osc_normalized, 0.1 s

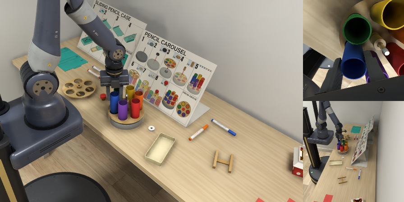R 321 -90 129, 0 -1 -100, 81 -58 0, 38. Base. Camera -305 -831 907, 59 50 -63, 69 -72 7

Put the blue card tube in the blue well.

[-0.003, 0.001, -0.015, 0.000, 0.000, 0.000, 0.35, 0.000, 0.000, 0.000]
